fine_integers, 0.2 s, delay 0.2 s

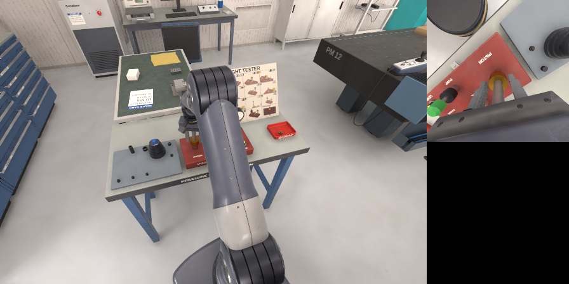R 601 -95 906, 1 0 -100, 55 84 0, 47. Camera 12 116 1552, 60 -32 -73, -47 -88 0
60061,-9527,90645,8925,30060,38,4701

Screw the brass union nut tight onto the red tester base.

60073,-9489,90653,9002,30033,141,701
